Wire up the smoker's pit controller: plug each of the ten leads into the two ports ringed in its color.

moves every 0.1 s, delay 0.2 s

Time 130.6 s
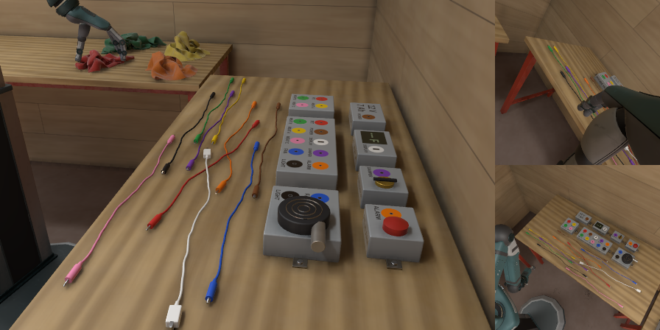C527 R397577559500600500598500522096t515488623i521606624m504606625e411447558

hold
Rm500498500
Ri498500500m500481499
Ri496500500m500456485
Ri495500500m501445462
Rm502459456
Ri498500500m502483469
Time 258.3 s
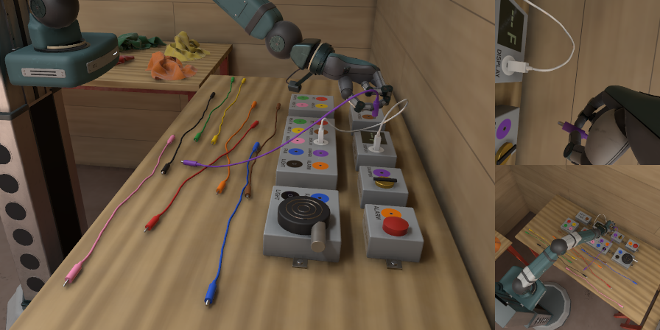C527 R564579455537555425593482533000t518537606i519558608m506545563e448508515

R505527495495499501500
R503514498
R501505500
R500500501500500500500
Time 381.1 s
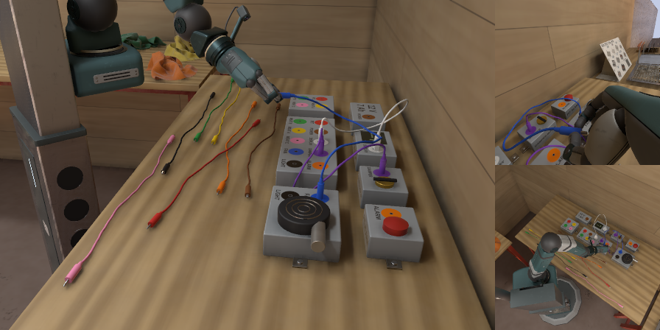C527 R514574460573568508512500401001t518535606i518557608m506545564e434466513

R475512454500509502500t501507497i501493496
R474518456499508504500t501508497
R473524459500507505500
R473528463500506506500i502492496
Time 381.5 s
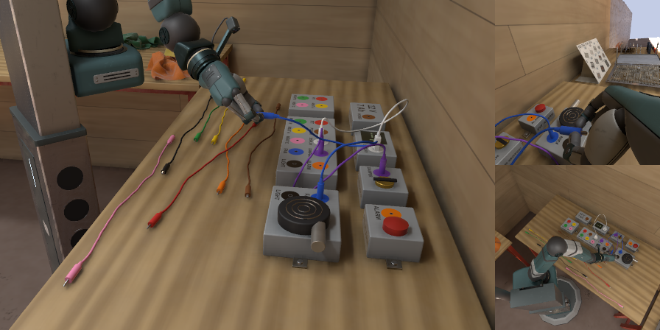C527 R505578440572569498497500400001t518535606i519557607m506545563e434469504

R474530465500505506500t501508496
R474531465500504506500
R473532465501504507500
R474533466501504506500
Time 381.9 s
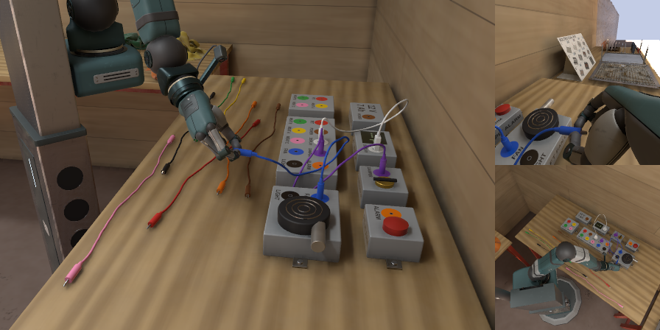C527 R494589424566574492489500401001t518535606i519557608m506545563e435476493

R476533469501503506500
R481535476501502505500
R487534485500502503500
R492527493
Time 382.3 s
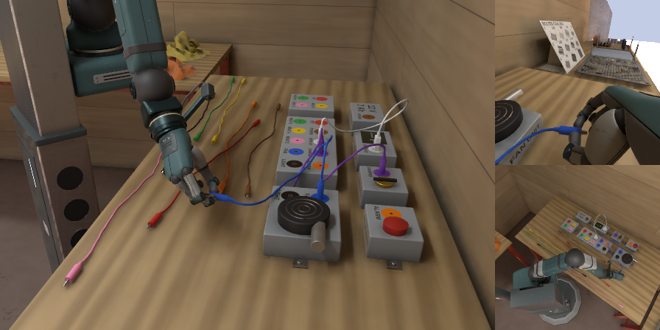C527 R484603410559580490483500401001t518535606i520557608m506545563e435486481

R496518497t501507497m500501500
R498508499t501504498i500495497
R499503500t501503499i500496498
hold
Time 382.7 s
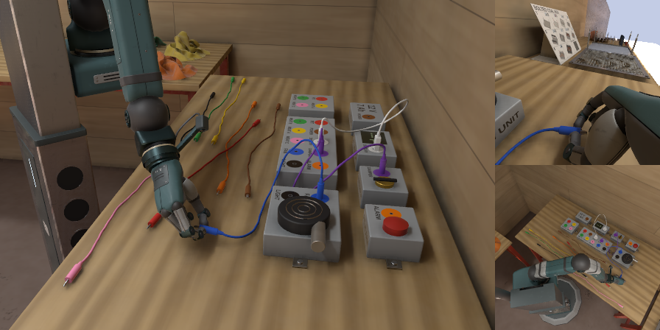C527 R481615406557582490482500402001t518535606i520557608m506545563e436494474

Ri500496498
R500500500m500499501
R500503500
R500508500
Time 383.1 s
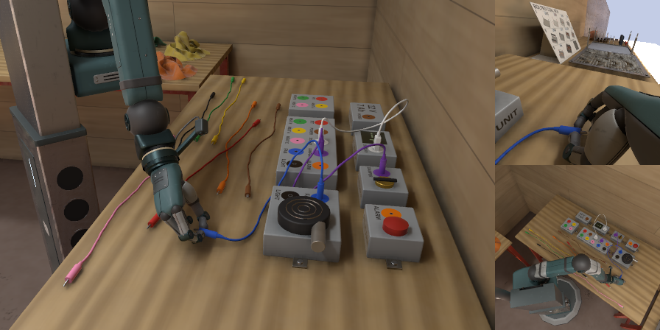C527 R481616406557582489482500402001t518535606i519557608m506545563e437495474

R500510500
R500510500
R500508500
R500505500500499501500
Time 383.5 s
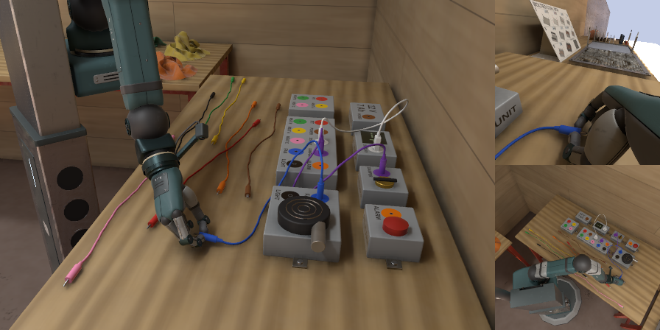C527 R481619406557582489482500402001t518535606i519557608m506544564e437497472

R500502500499496505500
R500500500498493509500
R500500499498489512500
R501500499497486516500
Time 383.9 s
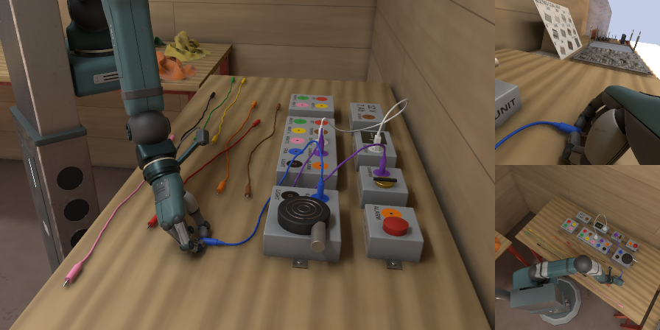C527 R481621406555583490484499401001t519535606i519557608m506544564e438499472

R501500500496483518500
R501500500496482518500
R501500500496481518500t499505498i501495498
R501500500496481518500i501494497m500501499
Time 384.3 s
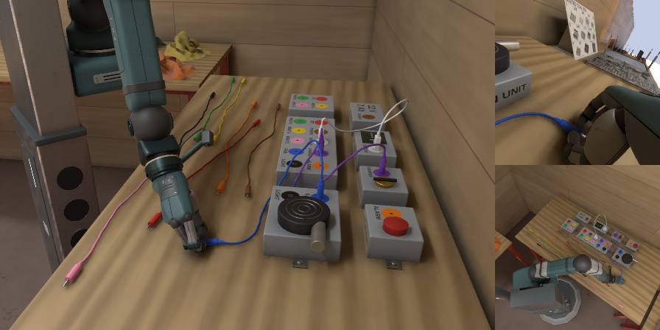C527 R480621406537593495505493400001t519535606i519557608m506544564e438497472

R501500500496481517500t499506497
R501500500496480517500t499503498i500496498
R501500500497481516500
R501500500497482515500m500500501
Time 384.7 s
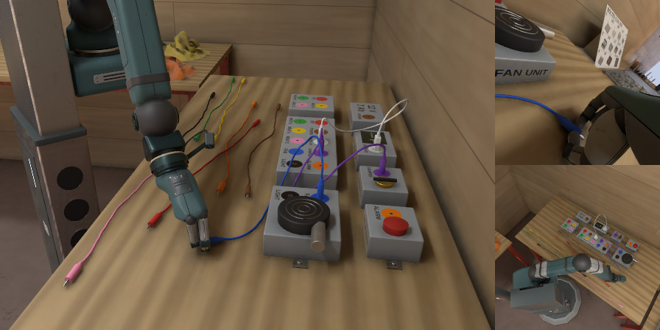C527 R480621406513599497534492406001t519535606i519556607m506545563e438496473

R501500500497485512500t500504499
R500500500498488509500t500503499i501497499
R500500501499493505500t500501500i500499500m500500499
Rt500499500i500501500m500500499
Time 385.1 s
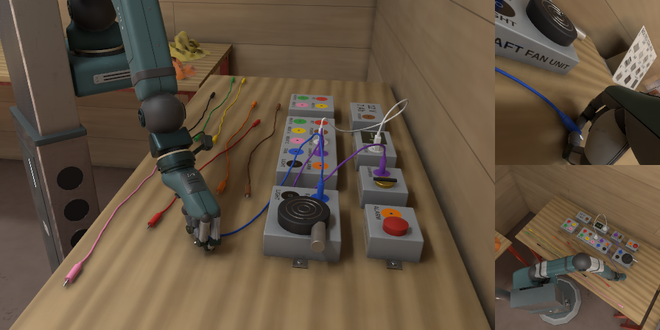C527 R479621406493600493558498419001t519534606i519556607m506545563e439496474

R500501500t500496501i499503500
Rt500495500i499505499
Rt499493500i499508500m500499505
Rt499498500i499508500m500498507
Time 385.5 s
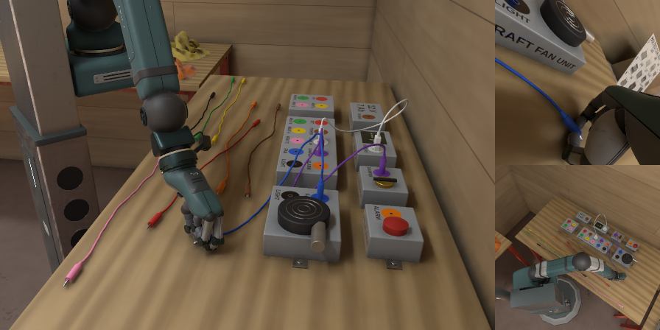C527 R479621406489599491563500423004t519533606i518558608m506545563e439496474

Rm500498507
R500499500m500500506
R500496500m500500505
R500492501i500499501
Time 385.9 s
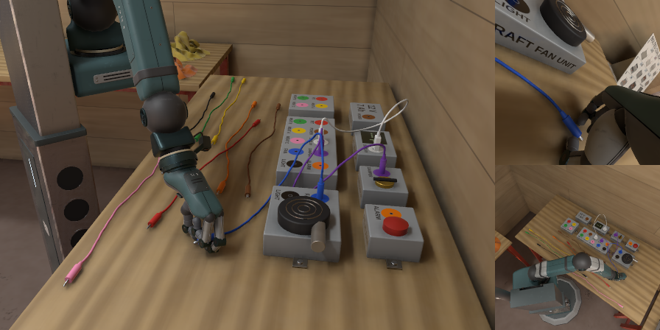C527 R479621406489599491563500423011t518528607i517566607m506543569e439496474

R499485504
R499479508500499500500i500498500
R498478513
R498481515
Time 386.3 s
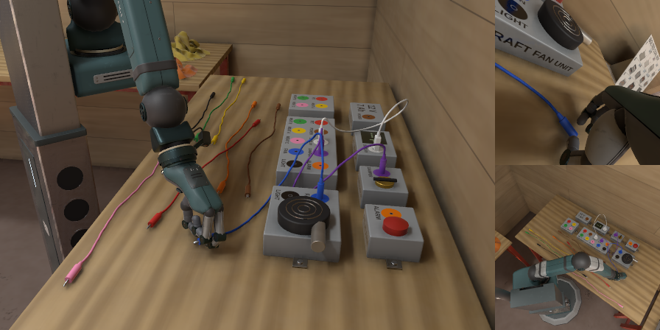C527 R479618406490599491563500423011t518529607i517566608m506543574e438493476

R498484514500499500500
R499488510
R499493505
hold
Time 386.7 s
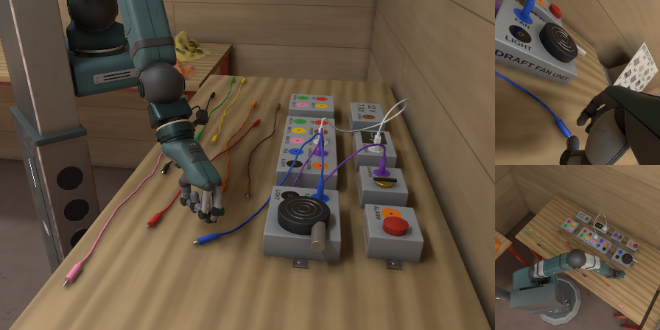C527 R478609412490599491564499424010t518529607i517565608m506543574e436486481

R500500500
hold
R501501500
R503506496501501500500t500502499i501497499
R506511492501502499500t500501500i500499500
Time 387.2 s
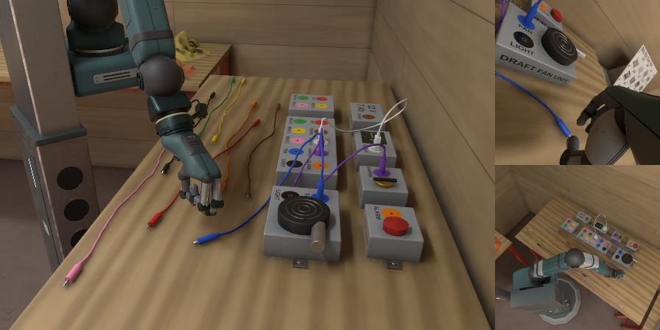C527 R478608413490599491565500424010t518529607i517565608m506543574e436484483

R509518489502502499500t500503499i500497499m500500499
R510521488502502499500t499500500i500500501m500500501
R507522492501502499500t500502499i500497499m500500499
R504519496t500499500i500500501m500500501
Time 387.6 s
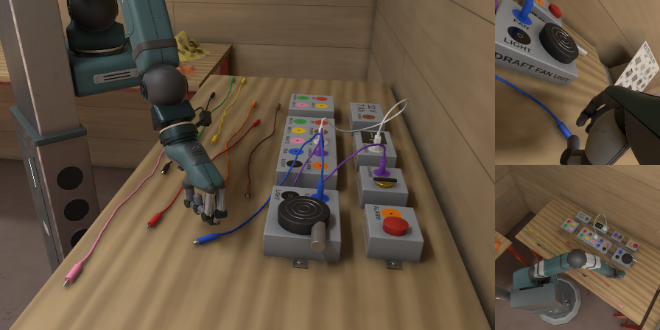C527 R480612411490599493563500422008t518530606i518564607m506543574e438488480

R501514499
R500510500t500504501i500497501
R500505500t500501500i500498499m500501500
Rt501505499i501495498m500500498
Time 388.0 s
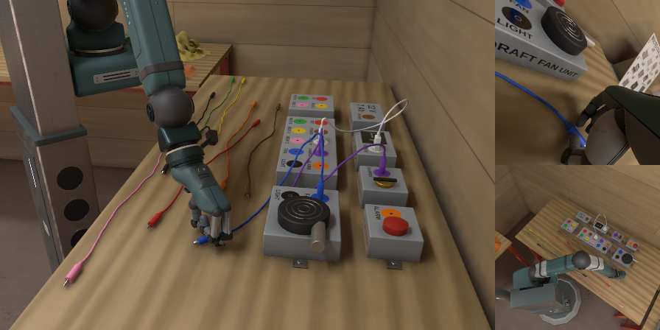C527 R482620408491599494562501421007t518531606i518563608m506543574e440495475

R499502501500500500500t501507497i502493497m500500497
Rt501507497i501493497m500500497
Rt501506497i501494498m500500497
R500501501500499500500m500500497
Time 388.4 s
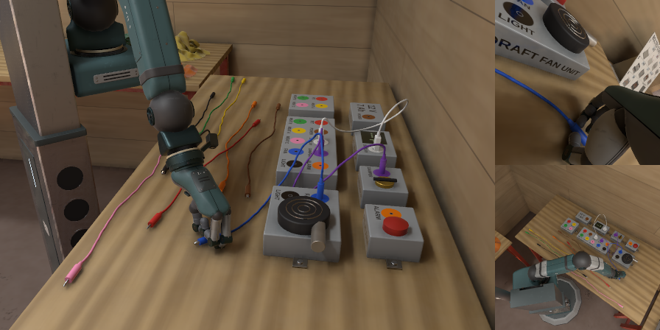C527 R482621408492599494562500421001t518535605i519559606m506543572e441496475

R500501500497496502500t500506498i501494498m500500497
R500501501493491504500i501493498m500500497
R500501501489486506500m500500497
R500501501487484508500t501505498i501495498m500500497
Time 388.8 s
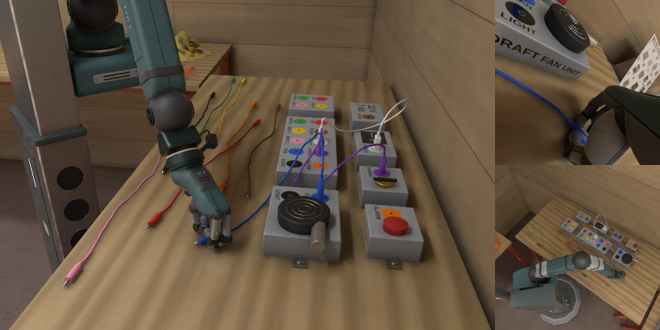C527 R482621408491599492564499423000t518536605i519558606m506543569e441496475

R500501501485482509500t500503499i500496499m500500497
R501501501484481510500t500502499i500497499m500501498
R500502501483481511500t500501500i500498499
R500502501483482511500t500501500i500499499m500501501
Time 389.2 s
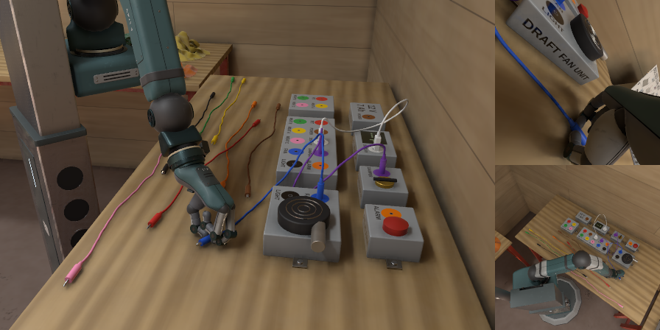C527 R482621407485595471579494439000t518536605i519558607m507543565e441496476

R500502501483483511500t500500501m500500503
R500502501484485510500t500499501i500499500m500500504
R500502501486488509500t500501500i500497499
R500502501489491507500t501503499i501495498m500500501
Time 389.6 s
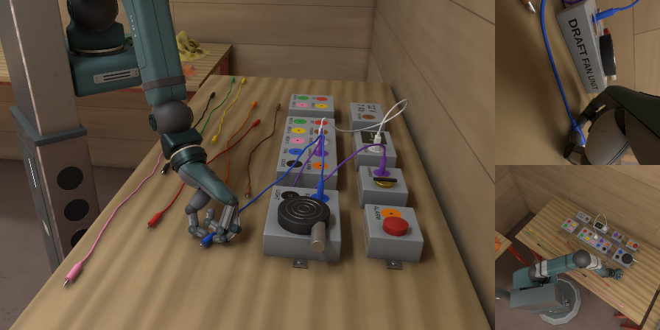C527 R482620407482582445593495463001t518536605i518559607m507544565e443497476

R500501500493494505500t501506498i501493497m500500498
R499499500t501507497i502492496m500500497
R499494500m500500497
R500489500t501508497m500501498
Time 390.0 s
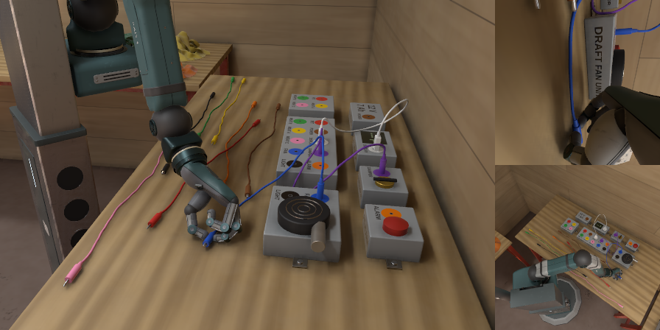C527 R483620406483570431597500476001t518535605i518558607m507544567e444499475

R500483500t500505498i500494497m500501498
R500481500t500503499i499496498
R500487500i500496498
hold
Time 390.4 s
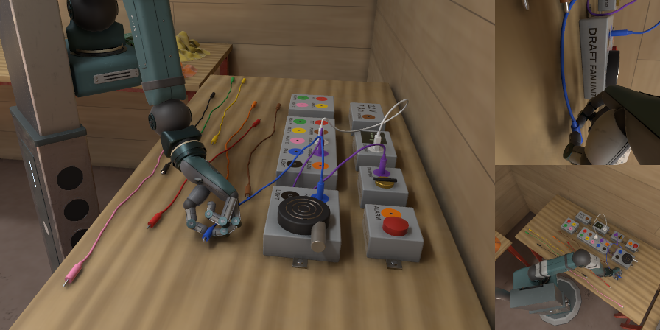C527 R482615406483570430597500477001t518535606i519558607m507545564e443495477

hold
hold
R501489502500500499500
R503477504501501498500
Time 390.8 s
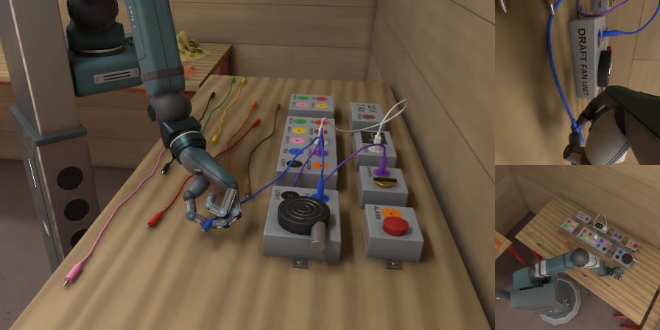C527 R482612406483570430597500477001t518535606i518558607m507545563e442493478

R505464507502501498500
R507456510502501497500
R515455521504501492500
R524461534507502488500
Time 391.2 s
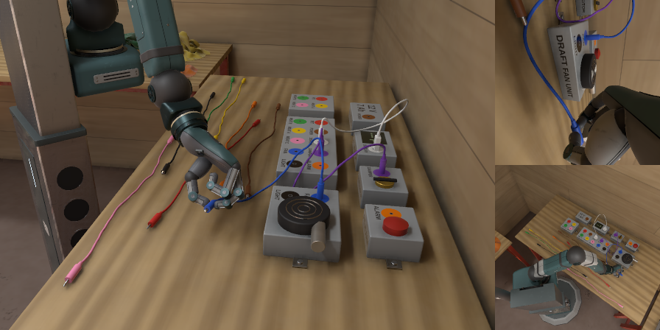C527 R484601409485571432597498476001t518535606i518558607m507545563e440486483

R531475544510503485500
R535488550512503483500t501505498i501495497
R536494550514504481500t501506498i501494497
R535495548516506480500t501507497i501493496
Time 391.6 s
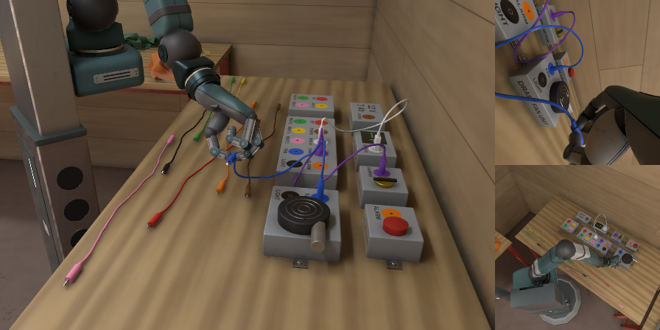C527 R495588424496580440595483472001t518535606i518558607m507545563e437475496

R529494538518509479500
R522494528519511479500t501508496i502492496
R518494522519512480500
R516495520519512480500
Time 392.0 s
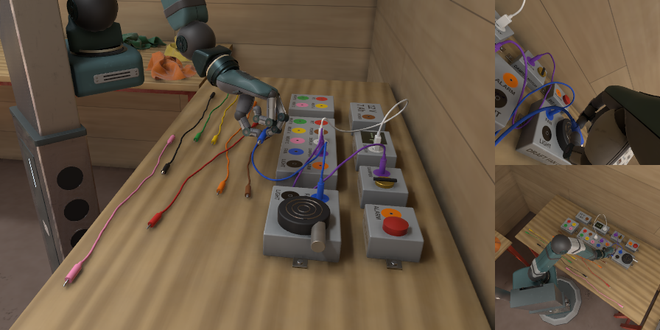C527 R508586442516590460583466456001t518535606i518558607m507545563e440472504

R515495518519513480500
R514495517520512480500
R513496517520512480500
R513497517521512480500
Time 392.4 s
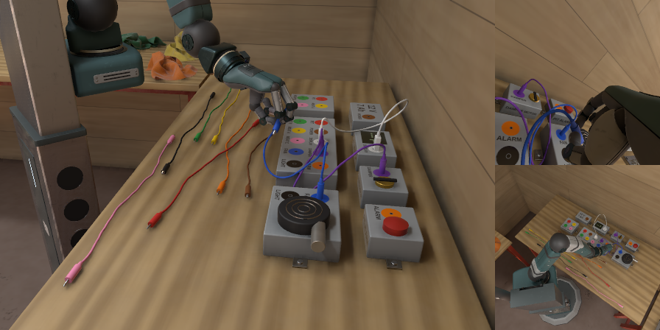C527 R515583451537591481562460432001t518535606i520558608m507545563e441471506

R512497517521511481500
R512498516521511481500t501507497i500493496
R511501517522511481500t501506497i500494496
R511507516521510482500t501505498i500495497
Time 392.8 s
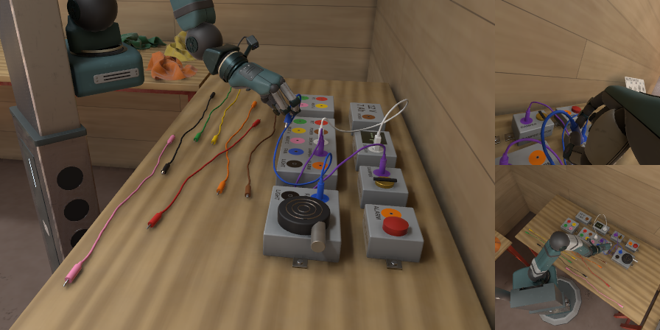C527 R521581459560580499538470412001t518535606i520558608m507545563e443472508

R509520514518508485500t501504498
R507531511514506488500i501496498
R504532507510504492500
R502525504506502495500
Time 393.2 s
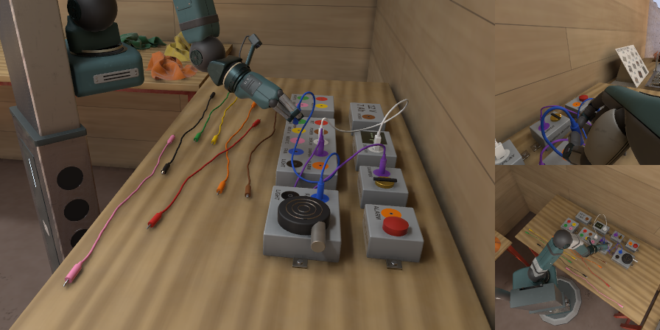C527 R526586466578562510521490403001t519535606i518558607m507545563e449476506

R501513502t500503499
R500505500501500499500
hold
R499499500500500500500
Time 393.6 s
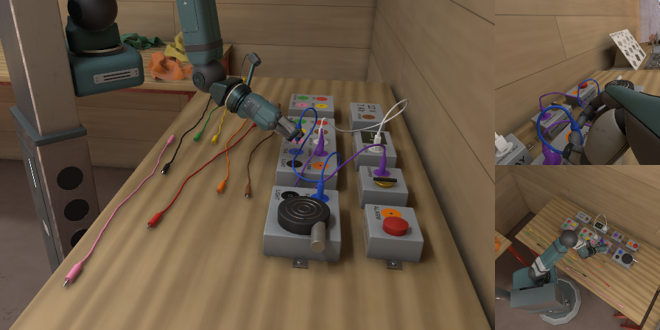C527 R527595467582556512517496402001t519535606i519558607m507545563e457484502

R500499501
R500501506500499499500t500504498
R501503512500498498500
R501506518499497497500
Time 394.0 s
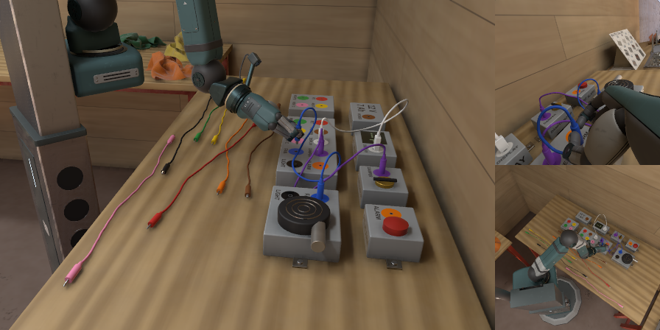C527 R527595467582556512517496402001t519535606i519558607m507545563e457484502

R501509519499497497500
R501513514500498498500
R501514506500499499500
R500511502
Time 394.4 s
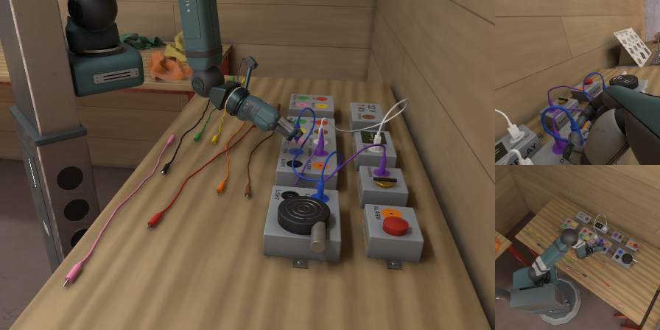C527 R527598474584553514520495402001t518535606i519558607m507545563e460487503

R500507501
R500505501
R500505500
R500504500
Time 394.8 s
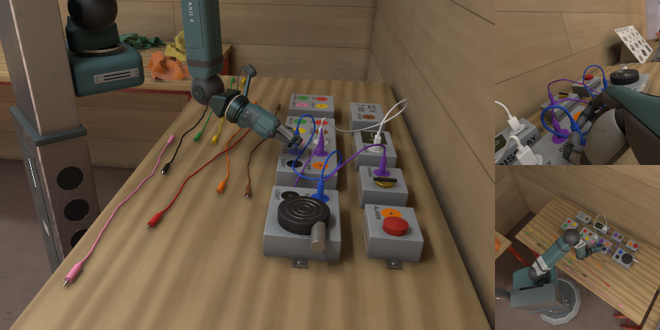C527 R527602475584553515521495402001t518535606i519558607m507545563e464491502

R500503500
R500503500
Rt500505498i501495497
Rt500506498i501494497
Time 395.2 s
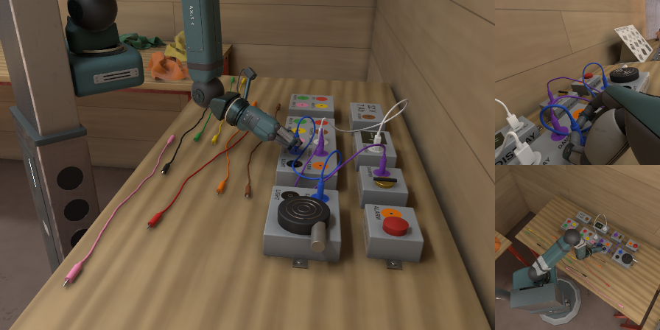C527 R527603475584552515521495402001t519535606i519558607m507545563e465493502

Rt500507497
Rt500509496i501492496
R500503501t500513493i502488493
R500505501t500514493
R499506501i503487492
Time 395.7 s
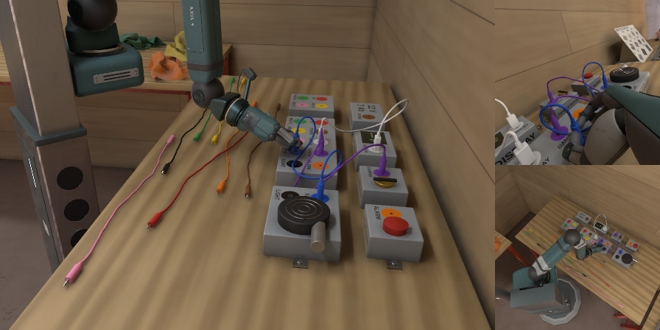C527 R527604475584552515521494402001t519535606i519558607m507545563e465493502

R499507501
R499507500
hold
R499505501
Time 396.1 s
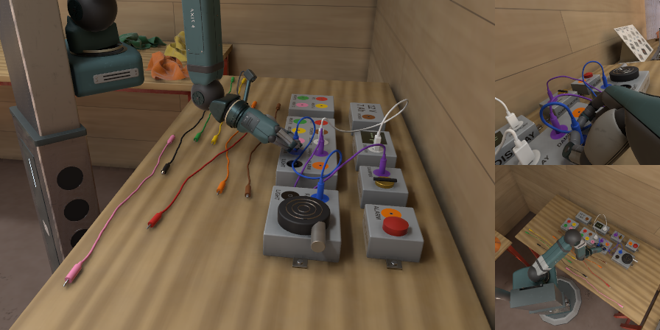C527 R527605475584552515521494402000t519536606i518558607m507545563e465494501

R500506502
hold
R499505502
R498505501
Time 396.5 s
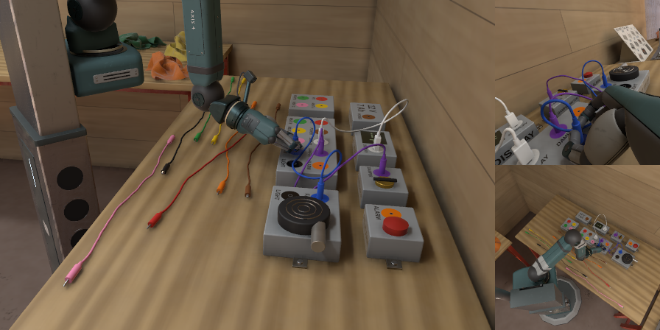C527 R527605475584552515521494402000t520537606i518558607m507545563e466495501

hold
hold
R499503501
R500501500t499509496i502489494
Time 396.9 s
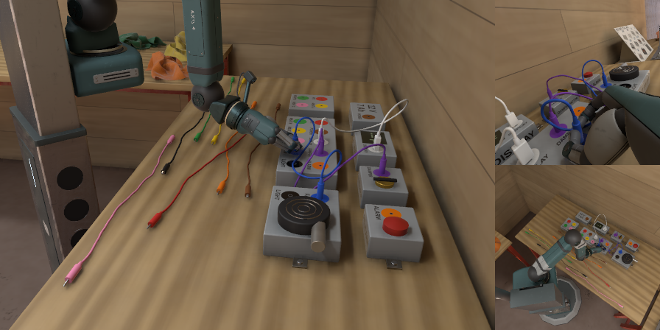C527 R527605475584552515521494402000t520537606i518558607m507545563e466495501

R500500500t500503498i501496498
Rt500499500i500501500
Rt500496501i499503500
Rt500495501i499505500
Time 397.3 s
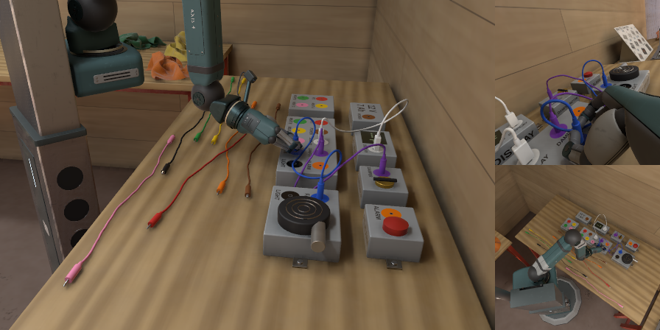C527 R527605475584553515521494402001t520536606i518558608m507545563e465494501

Rt499493502i499506500m500499505
Rt498496500m500500506
Ri500502500m500500506
Rm500500506
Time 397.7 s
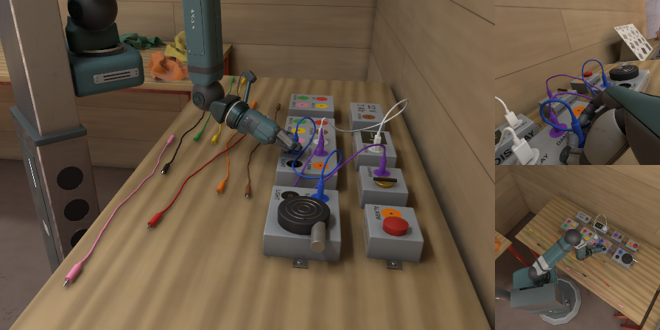C527 R527605475584553515521495402009t519530607i518564608m507544566e465494501

R500498500m500499505
R500496500
hold
Rm500500501
